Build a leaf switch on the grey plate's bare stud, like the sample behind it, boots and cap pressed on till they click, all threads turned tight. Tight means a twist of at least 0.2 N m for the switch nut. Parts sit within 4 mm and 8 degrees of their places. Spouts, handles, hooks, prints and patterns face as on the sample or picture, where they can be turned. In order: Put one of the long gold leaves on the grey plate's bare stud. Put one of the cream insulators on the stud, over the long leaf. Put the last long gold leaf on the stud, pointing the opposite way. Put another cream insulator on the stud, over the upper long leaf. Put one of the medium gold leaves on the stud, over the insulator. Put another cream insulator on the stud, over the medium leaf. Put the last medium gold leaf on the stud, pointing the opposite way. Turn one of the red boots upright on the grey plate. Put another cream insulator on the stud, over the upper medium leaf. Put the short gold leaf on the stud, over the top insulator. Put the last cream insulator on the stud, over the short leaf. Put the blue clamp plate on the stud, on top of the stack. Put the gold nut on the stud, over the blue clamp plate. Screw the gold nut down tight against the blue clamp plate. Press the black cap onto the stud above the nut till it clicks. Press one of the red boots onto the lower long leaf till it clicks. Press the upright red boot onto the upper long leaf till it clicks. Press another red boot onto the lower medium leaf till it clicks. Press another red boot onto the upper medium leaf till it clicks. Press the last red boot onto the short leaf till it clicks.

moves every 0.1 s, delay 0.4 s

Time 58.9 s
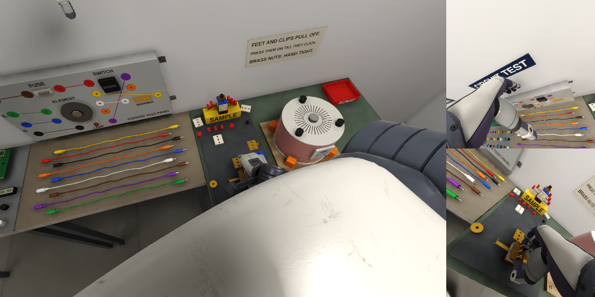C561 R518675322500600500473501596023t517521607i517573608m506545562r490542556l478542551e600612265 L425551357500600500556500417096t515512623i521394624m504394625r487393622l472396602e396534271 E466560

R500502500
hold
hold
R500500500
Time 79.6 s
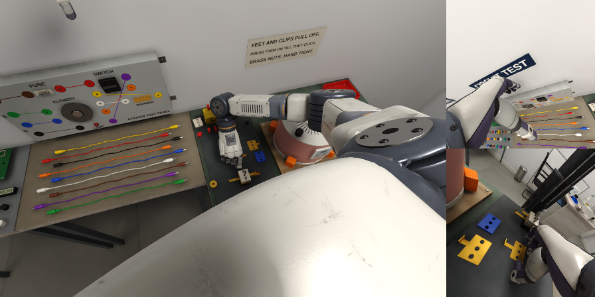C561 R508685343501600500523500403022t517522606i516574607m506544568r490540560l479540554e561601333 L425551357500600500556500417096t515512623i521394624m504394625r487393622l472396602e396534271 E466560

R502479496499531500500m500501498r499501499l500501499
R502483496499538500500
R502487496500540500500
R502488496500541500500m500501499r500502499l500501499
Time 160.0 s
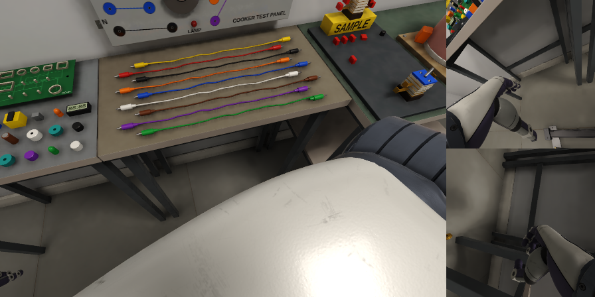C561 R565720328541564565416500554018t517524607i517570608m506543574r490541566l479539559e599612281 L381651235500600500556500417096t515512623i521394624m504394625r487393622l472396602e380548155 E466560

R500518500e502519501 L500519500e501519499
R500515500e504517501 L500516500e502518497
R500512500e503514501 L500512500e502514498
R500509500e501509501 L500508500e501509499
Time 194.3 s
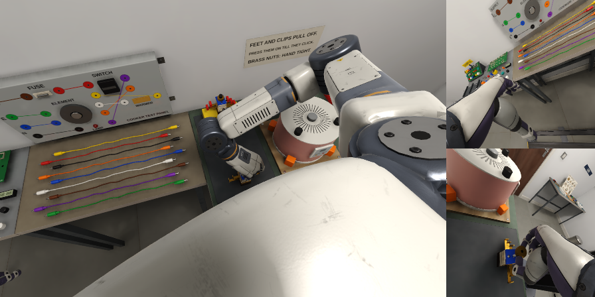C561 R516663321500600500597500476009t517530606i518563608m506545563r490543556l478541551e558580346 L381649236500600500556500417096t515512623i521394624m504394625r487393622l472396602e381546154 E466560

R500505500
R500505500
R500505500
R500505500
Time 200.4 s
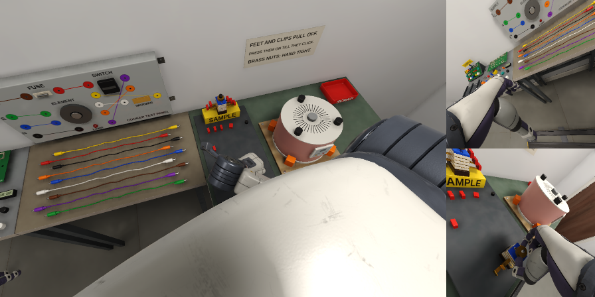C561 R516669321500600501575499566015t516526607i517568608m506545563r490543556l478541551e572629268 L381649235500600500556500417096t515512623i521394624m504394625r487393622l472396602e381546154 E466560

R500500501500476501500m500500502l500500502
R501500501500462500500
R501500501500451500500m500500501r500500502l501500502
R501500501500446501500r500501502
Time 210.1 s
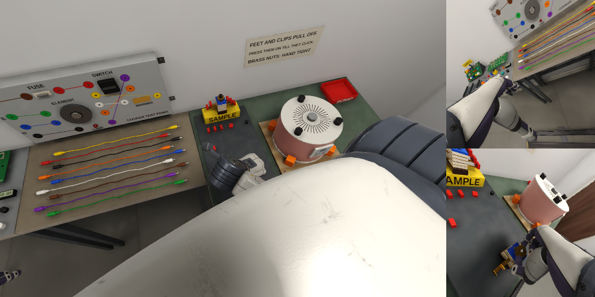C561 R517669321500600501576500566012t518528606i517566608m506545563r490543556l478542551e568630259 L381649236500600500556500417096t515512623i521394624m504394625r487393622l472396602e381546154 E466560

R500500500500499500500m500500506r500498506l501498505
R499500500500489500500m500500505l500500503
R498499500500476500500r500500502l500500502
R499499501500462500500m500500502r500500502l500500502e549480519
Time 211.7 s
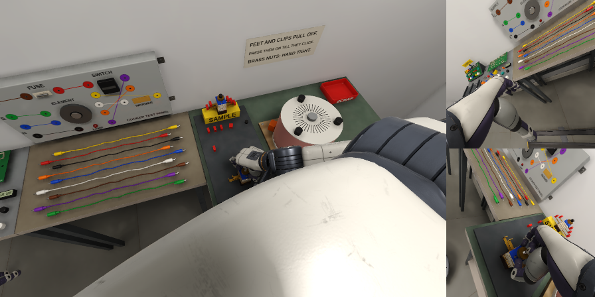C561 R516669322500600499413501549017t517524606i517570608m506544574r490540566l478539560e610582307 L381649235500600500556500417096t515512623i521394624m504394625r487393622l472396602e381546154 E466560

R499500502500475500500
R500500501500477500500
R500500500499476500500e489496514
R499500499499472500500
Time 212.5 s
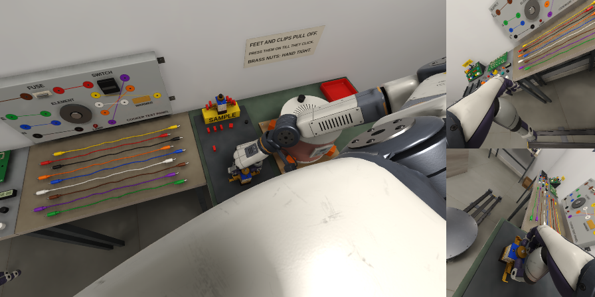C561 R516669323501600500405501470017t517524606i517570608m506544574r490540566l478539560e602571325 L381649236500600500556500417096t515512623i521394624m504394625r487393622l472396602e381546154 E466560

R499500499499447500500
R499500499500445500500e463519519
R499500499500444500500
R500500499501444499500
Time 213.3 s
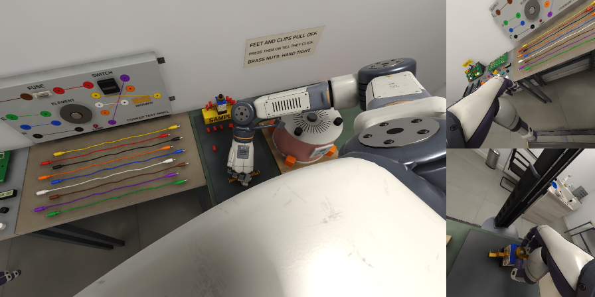C561 R515669322499600500513500401017t517524606i517570608m506544574r490540566l478539560e579585336 L381649235500600500556500417096t515512623i521394624m504394625r487393622l472396602e381546154 E466560

R500500500501451499500
R500500500501461500500
R501501500500475500500
hold
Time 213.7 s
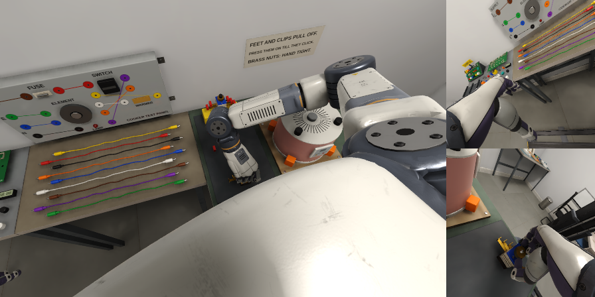C561 R516669321500600499581500441017t517524606i517570608m506544574r490540566l478539560e565587341 L381649236500600500556500417096t515512623i521394624m504394625r487393622l472396602e381546154 E466560

R500500500
hold
Rt500501500i500499500
Rt500511500i501489500
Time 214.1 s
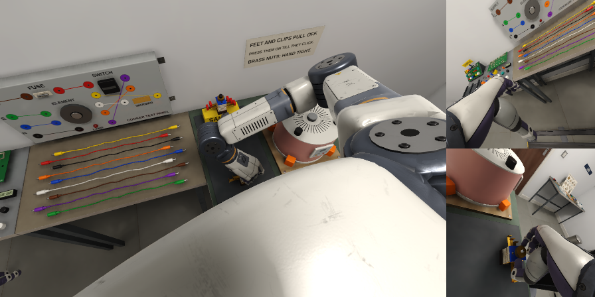C561 R516669322500600499597500477017t517524606i517570608m506544574r490540566l478539560e560587343 L381649236500600500556500417096t515512623i521394624m504394625r487393622l472396602e381546154 E466560

Rt500504499i500496498m500500499r500500499l501500499
Rt500503500i500500499m500500501r500501500l501500500
Rt501500499i501495498m500500499
Rt501507497i502489496m500500497r500500498l500500498
Rt502512494i503484493r500500497
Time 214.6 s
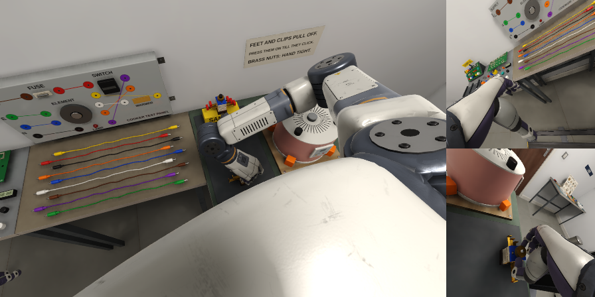C561 R516669321500600499597500476010t517529607i517566609m506543574r490540566l479539559e560587343 L381649236500600500556500417096t515512623i521394624m504394625r487393622l472396602e381546154 E466560

R499500500500507500500i503485493m500500497
R499500500500519500500t502514494i503484493m500500497r500500497l501500498
R499500501500534500500t501514494m500500497r500500497l501501498
R499501502500546501500i502484492m500500497l501501498e521496496
R499501502500553501500m500500497r500500497l500500498
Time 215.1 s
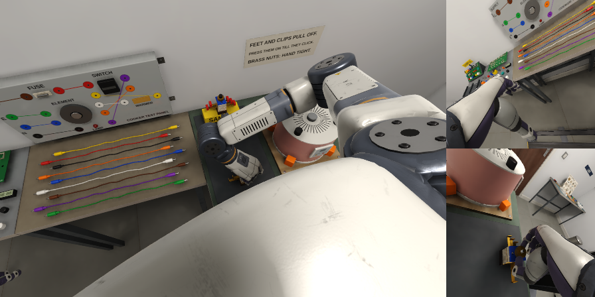C561 R516669321500600499597500475010t518529606i518565607m506544571r490540564l479540557e560588342 L381649236500600500556500417096t515512623i521394624m504394625r487393622l472396602e380546154 E466560

R499501502500555500500
R500501502500556500500m500500497r500501497l500500498
R500501502500555500500
R501501501500555501500t500514493m500501498r500501498l500501498
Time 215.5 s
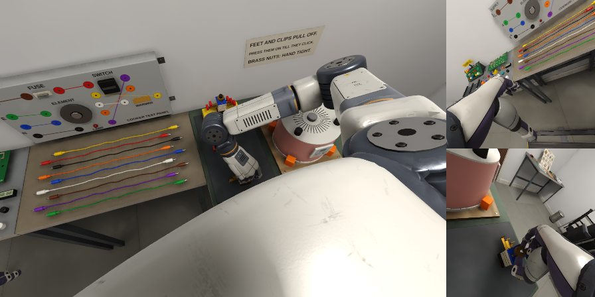C561 R515669322500600500570500429010t518529606i518564608m506544567r490540561l479540555e569586341 L381649236500600500556500417096t515512623i521394624m504394625r487393622l472396602e381546154 E466560

R501501501500555501500e538482483
R502501501500556500500
R502501500500555500500m500501499r499501499l500501499
R502501500500549501500
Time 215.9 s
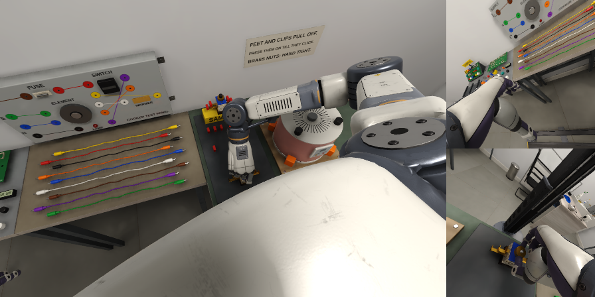C561 R515669322500600500486500401010t518529607i518564608m506544564r490541557l479541553e585582334 L381649236500600500556500417096t515512623i521394624m504394625r487393622l472396602e381546154 E466560

R502501499500539501500
R502501499500533500500
R502501499500531500500
R501501498500528500500
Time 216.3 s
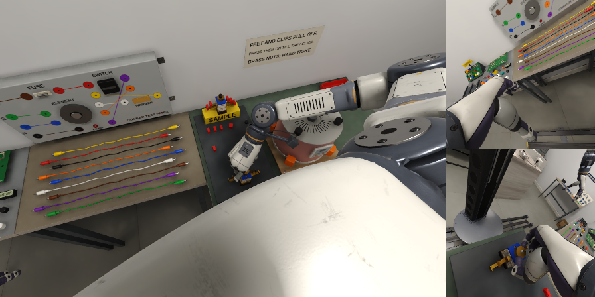C561 R515669323500600501425500434011t518529607i518564608m506545563r490542556l478542551e598574327 L381649236500600500556500417096t515512623i521394624m504394625r487393622l472396602e381546154 E466560

R501501498500524501500
R501501497499522501500e511506485
R501501497499523500500
R500501497500525500500
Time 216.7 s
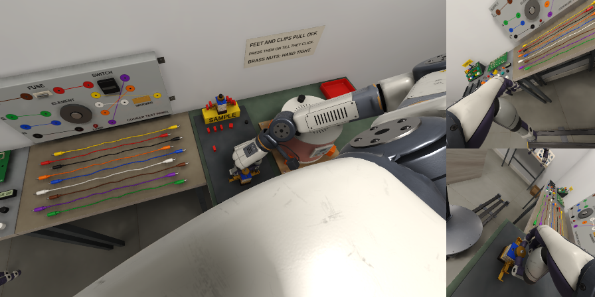C561 R516669323500600501403500477011t518529606i518564608m506545563r490542556l478542551e603570324 L381649236500600500556500417096t515512623i521394624m504394625r487393622l472396602e381546154 E466560

R500501496500528500500
R500501496500532500500
R499501497500535500500
R499501497500542500500
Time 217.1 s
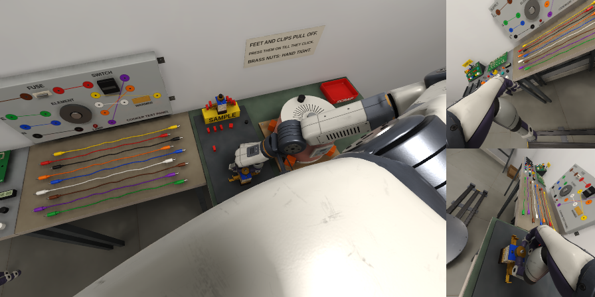C561 R516669323500600500401500511011t517529606i518564608m506545563r490542556l478542551e607573317 L381649235500600500556500417096t515512623i521394624m504394625r487393622l472396602e381546154 E466560

R499501497500551501500
R499501497500555501500e486562439
R498501497500555500500
R498500497500556499500e457565439
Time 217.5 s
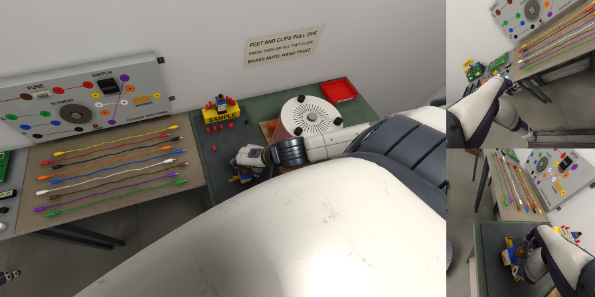C561 R516669323500600500417500556011t517529607i518564608m506545563r490542556l478542551e610584304 L381649235500600500556500417096t515512623i521394624m504394625r487393622l472396602e380546154 E466560

R498500497500556500500
R497501498500555500500e436552454
R497500498500554500500
R496500498499545500500
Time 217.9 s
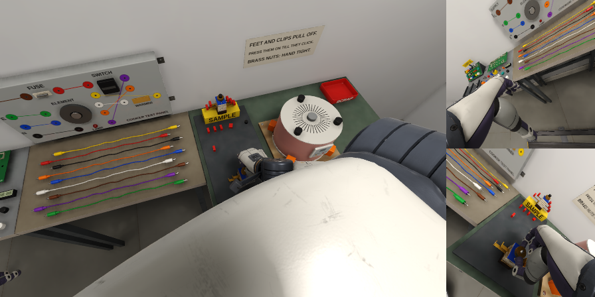C561 R517669323499600500483500598011t516529606i518564608m506545563r490542556l478542551e600610279 L381649236500600500556500417096t515512623i521394624m504394625r487393622l472396602e380546154 E466560

R496500499499534500500e449520479
R497500499500519500500
hold
hold
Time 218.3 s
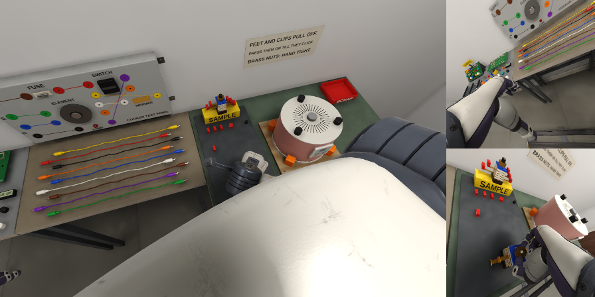C561 R517669322499600501563500578011t516529607i518564608m506545563r490542556l478542551e575628263 L381649236500600500556500417096t515512623i521394624m504394625r487393622l472396602e381546154 E466560

R500500500500500500500
hold
hold
hold
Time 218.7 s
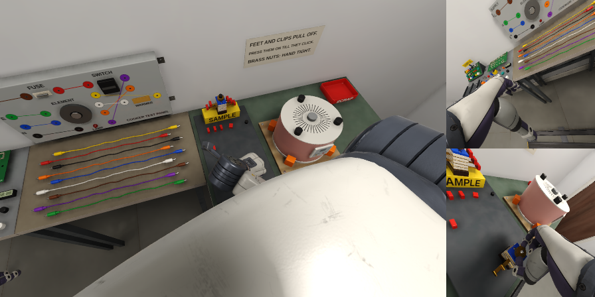C561 R517669322500600501575500566011t517529607i518564608m506545563r490542556l478542551e567630259 L381649236500600500556500417096t515512623i521394624m504394625r487393622l472396602e380546154 E466560

Rt501513494i502487493r500501500
Rt501506498i501494498
Rt500499500i500501500r500499500
Rt500497500i500503500r500499500
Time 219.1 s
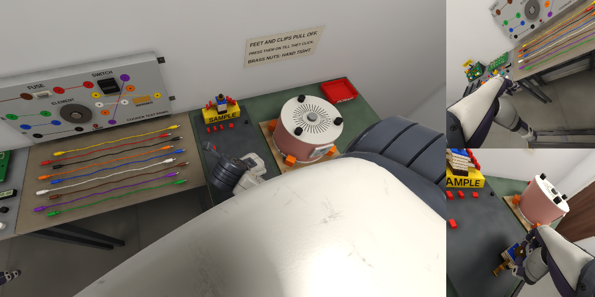C561 R517669322500600501575500566011t517529607i517564608m506545563r490543556l478542551e568630259 L381649236500600500556500417096t515512623i521394624m504394625r487393622l472396602e381546154 E466560

Rt499495500i499505500
Rt499495501
Rt500498500i500503500m500499503r500499502l500499501
Rm500499506r500498503l501497503
R500500500500499500500i500500499r500499506l501498505
R499500500499490500500m500500506l500499503
R498500500499477500500m500500505r500500503l500500502
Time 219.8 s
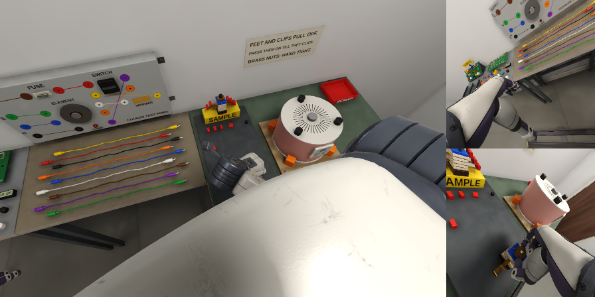C561 R517669322499600501575500566019t516524607i517569608m506545563r490542556l478542551e568630259 L381649236500600500556500417096t515512623i521394624m504394625r487393622l472396602e381546154 E466560

R499501501500463500500m500499505r500500502l500500502e547481518
R500501501500453500500r500500502
R501500501500447500500r500500502l501500502e565459539
R500500502500445501500r500500502l501500502
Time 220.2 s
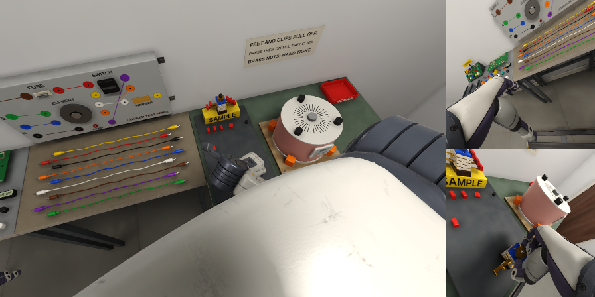C561 R517669322499600500568500573018t517524607i517569608m506544570r490540562l478539556e573628261 L381649236500600500556500417096t515512623i521394624m504394625r487393622l472396602e381546154 E466560

R499500501499445501500r500500502
R498499501499446501500e539437562
R498500501499445501500l500500501
R499500501499445501500
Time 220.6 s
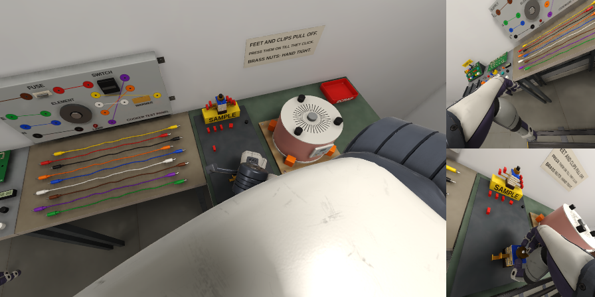C561 R516669323500600500493500600017t517524607i517569608m506543574r490540565l479539558e599612277 L381648236500600500556500417096t515512623i521394624m504394625r487393622l472396602e381546154 E466560

R500500501500453501500
R500499501500462501500
R500499501499467501500
R500499502500469500500
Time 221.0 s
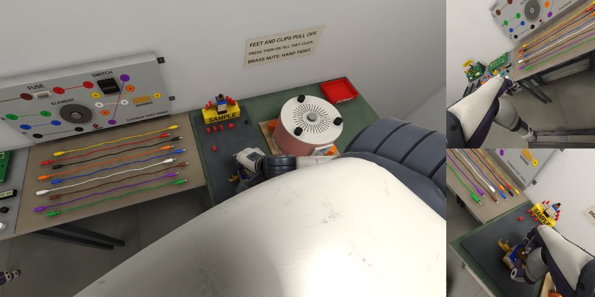C561 R515670322500600499423501564017t517524607i517569608m506543574r490540566l479539559e610587302 L381649236500600500556500417096t515512623i521394624m504394625r487393622l472396602e381546154 E466560

R500500502500473500500
R499500501500476501500
R499500501500477501500
R500500501500476500500
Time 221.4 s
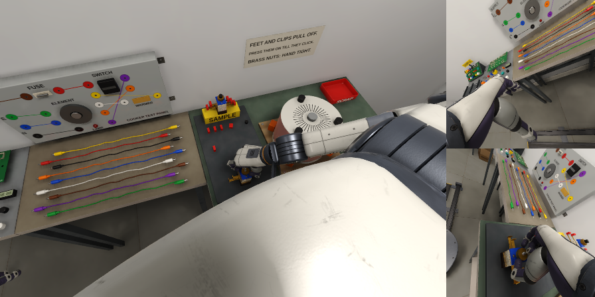C561 R516669323500600499403501523017t517524607i517569608m506543574r490540566l478539560e607575317 L381649236500600500556500417096t515512623i521394624m504394625r487393622l472396602e381546154 E466560

R499500500499472500500
R498500498499468500500
R498499498500466500500
R499500499500460501500e482514512
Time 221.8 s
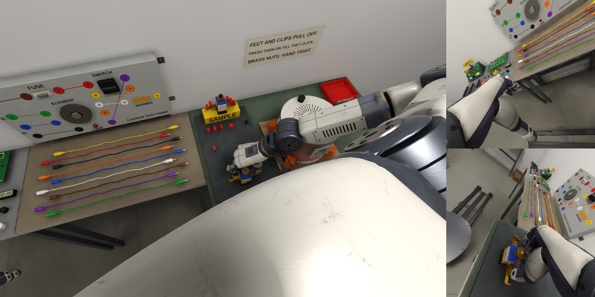C561 R515669323500600500401500487017t517524607i517569608m506543574r490540566l478539560e603571323 L381649236500600500556500417096t515512623i521394624m504394625r487393622l472396602e381546154 E466560

R499500499499452501500
R499500499500446500500
R499500499500445500500
R499500499500445500500e461517518
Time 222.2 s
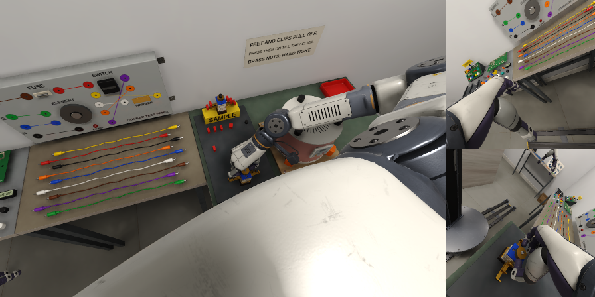C561 R515669323501600500418500443017t517524607i517569608m506543574r490540566l478539560e597576327 L381649236500600500556500417096t515512623i521394624m504394625r487393622l472396602e381546154 E466560

R500501499500446500500
R501501499501445499500
R501501499501445499500e463508513
R501500499501445500500e464502514
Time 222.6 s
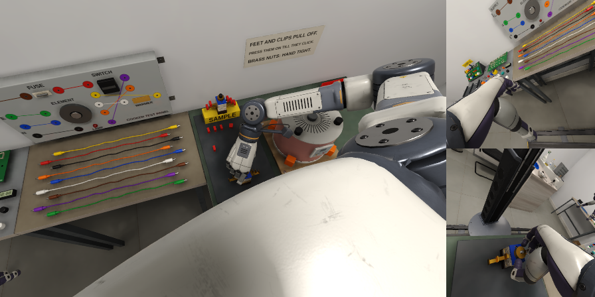C561 R515669322500600499483499401017t517524607i517569608m506543574r490540566l478539560e583584334 L381648235500600500556500417096t515512623i521394624m504394625r487393622l472396602e381546154 E466560

R501500500501446500500
R501501500500452500500
R500501500500462500500
R500500499500475500500
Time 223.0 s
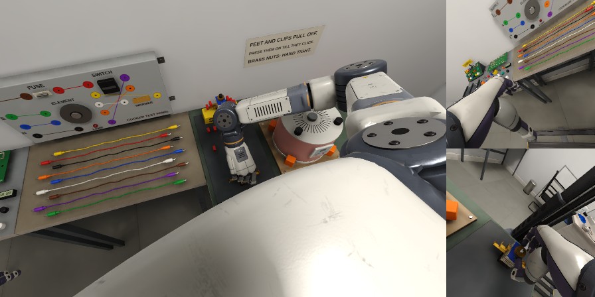C561 R515669322500600499560499420017t517524607i517569608m506543574r490540566l478539560e568587340 L381649236500600500556500417096t515512623i521394624m504394625r487393622l472396602e381546154 E466560

R500500500
hold
hold
Rt500501500i500499500
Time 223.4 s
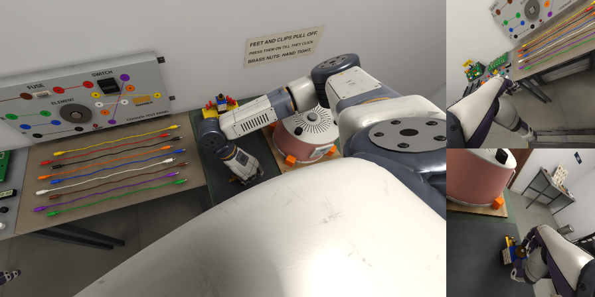C561 R515669322500600499596500472017t517524607i517569608m506543574r490540566l478539560e560587343 L381648236500600500556500417096t515512623i521394624m504394625r487393622l472396602e381546154 E466560

Rt500511500i501489501
Rt500505499i500496499m500500499r500500499l500500499
Rt501508497i502493496m500500497r500500497l501500497
Rt501511494i502489492
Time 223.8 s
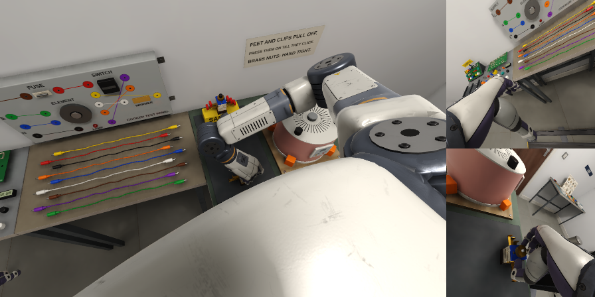C561 R515669322500600499597500476017t517524607i517569608m506543574r490540566l478539560e560587342 L381648236500600500556500417096t515512623i521394624m504394625r487393622l472396602e381546154 E466560

R499500501500507500500i502488493m500500497r500500497l501501497
R499499501501519500500t502513495i503486494m500500497r500500497l501500498
R499499502501534500500t502512495m500500497l500500498
R500499503500547500500t503512494m500500497r500500497l500500498
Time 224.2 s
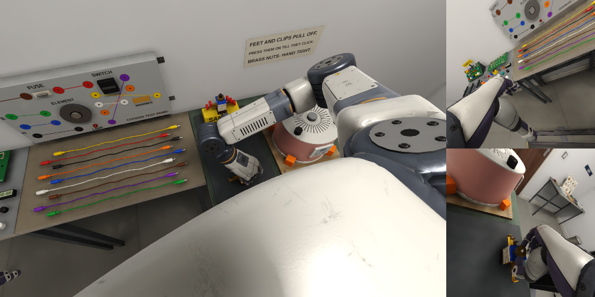C561 R515669321500600499597500476009t517531606i518566607m506543572r490540564l479539557e560588342 L381648236500600500556500417096t515512623i521394624m504394625r487393622l472396602e381546154 E466560

R500499503500554500500i502486494m500500497l500500498e529493493
R501500503500556501500t503513494i501486494m500500497r500501497l500501498
R502499503500556501500
R503499503500556500500m500501498r500501498l500501498
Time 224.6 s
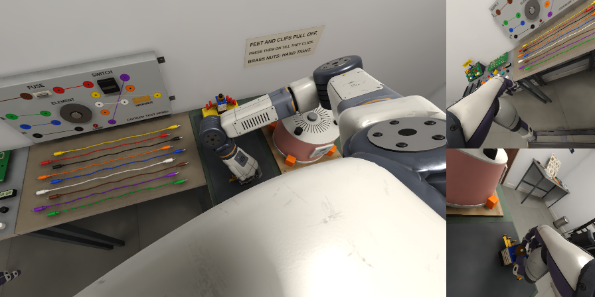C561 R515669322500600500577500436007t516532606i519565607m506543568r490540561l479540555e566588341 L381648236500600500556500417096t515512623i521394624m504394625r487393622l472396602e381546154 E466560

R503500502500555500500
R504500501500555501500e539480484
R504500500500556501500t503513493m500501498r499501499l500501499
R505500499500556501500
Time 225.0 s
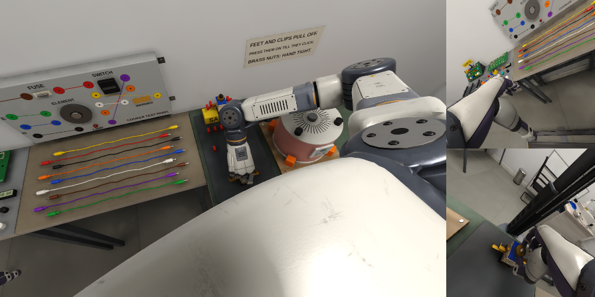C561 R515670322500600500496500400008t516531606i518564607m506544564r490541557l478541552e580584336 L381649235500600500556500417096t515512623i521394624m504394625r487393622l472396602e381546154 E466560

R504499499500550501500
R504499498499540501500i502488494r500502499
R504500497500534500500
R503500497500531500500
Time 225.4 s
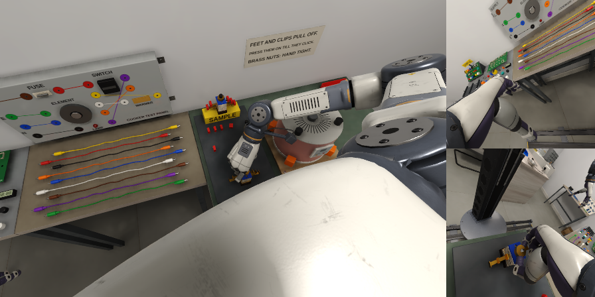C561 R515670323500600501431501427008t516531606i518564607m506545563r490542556l478542551e596576329 L381649235500600500556500417096t515512623i521394624m504394625r487393622l472396602e381546154 E466560

R503499496500528501500
R502499495500525501500e511499488
R502499495499523501500e512506483
R502499495499523500500e511509482
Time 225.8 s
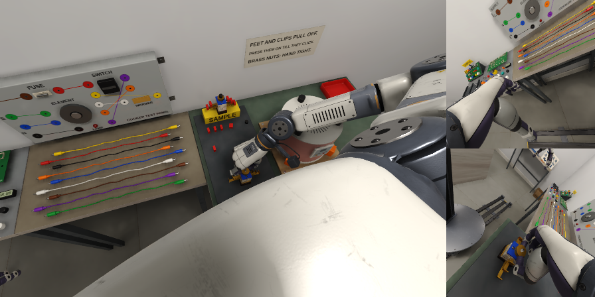C561 R516670324501600501404501472008t516531606i518564607m506545562r490543556l478542551e602571325 L381649235500600500556500417096t515512623i521394624m504394625r487393622l472396602e381546154 E466560

R501500495500525500500
R500500494500528500500
R500499494500532501500
R499499494500535501500
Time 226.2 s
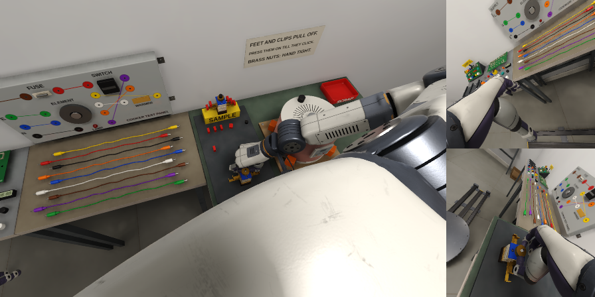C561 R517670323500600500400500507008t515532605i518564607m506545562r490543556l478542551e606572318 L381649235500600500556500417096t515512623i521394624m504394625r487393622l472396602e381546153 E466560

R499499494500543500500t505513494
R498499494500551500500
R498499495501555500500e485564436
R497499495501556500500e470566435
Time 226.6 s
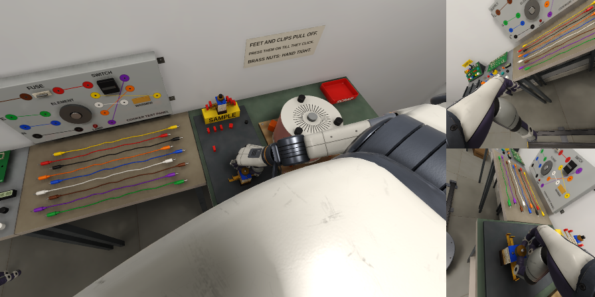C561 R517670323500600500417500556008t515532605i518564607m506545562r490543556l478542551e610580308 L381649235500600500556500417096t515512623i521394624m504394625r487393622l472396602e380546154 E466560

R496499496500556500500e455564437
R495499496500556500500e443559443
R495499497500555500500e434552453
R494499498500553500500e430542464
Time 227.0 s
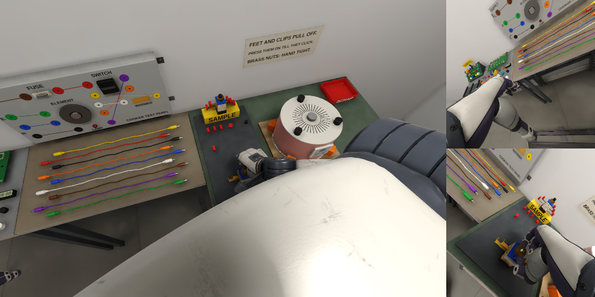C561 R517670322500600501472499596008t516532605i518564607m506545562r490543556l478542551e605604284 L381648235500600500556500417096t515512623i521394624m504394625r487393622l472396602e380546154 E466560

R494499499500545500500e434531470
R495499500500534500500e447519479
R495499500500519500500
R496499501500507499500
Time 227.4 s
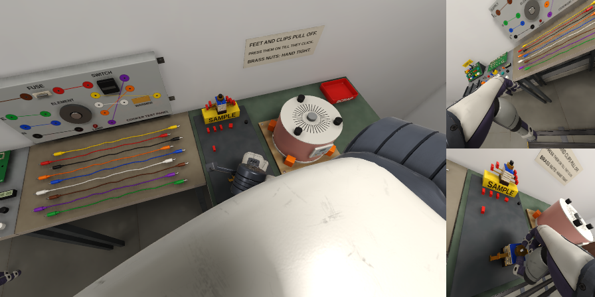C561 R517670321499600500551500586008t516532606i518564607m506545562r490543556l478542551e579625263 L381648236500600500556500417096t515512623i521394624m504394625r487393622l472396602e380546154 E466560

hold
hold
R499500500
hold
